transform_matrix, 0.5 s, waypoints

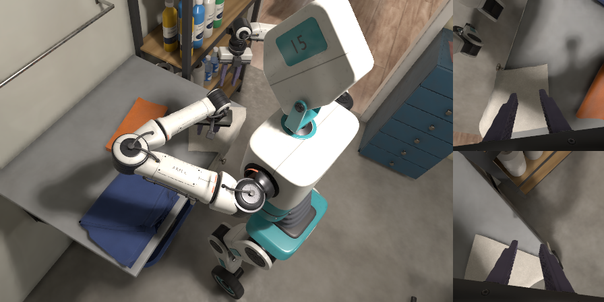R 486 -212 272, 4 8 -100, -58 -81 -9, 43. L 361 47 280, 25 -15 -96, 70 71 7, 43. Base. Camera -75 582 1201, 29 -47 -83, -74 -67 12
right matrix: 0.813 -0.581 0.040 0.486 -0.582 -0.809 0.079 -0.212 -0.013 -0.087 -0.996 0.272; gripper: 0.043
left matrix: -0.668 0.702 0.247 0.361 0.688 0.709 -0.154 0.047 -0.283 0.067 -0.957 0.280; gripper: 0.043
base: 0.000 0.000 0.000

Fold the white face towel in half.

right matrix: 0.813 -0.580 0.043 0.485 -0.582 -0.810 0.079 -0.211 -0.011 -0.089 -0.996 0.273
left matrix: -0.667 0.702 0.249 0.359 0.688 0.709 -0.154 0.047 -0.285 0.068 -0.956 0.281
base: 0.009 0.000 0.000
